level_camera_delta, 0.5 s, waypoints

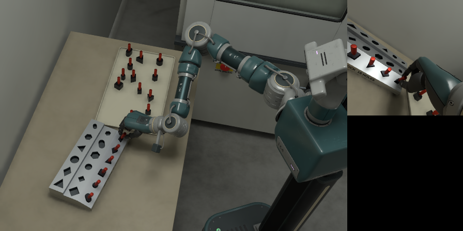R -45 1344 944, -40 91 14, -85 -42 31, 1, tips 15 35 125, 16 57 126, 6 44 67, -10 41 60, -21 40 54. Base. Camera 2213, 8 79 61, 100 -10 0

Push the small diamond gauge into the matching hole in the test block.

R497507501500500500499t501506499i501494498m500500500r500500500l500499500 B500500500
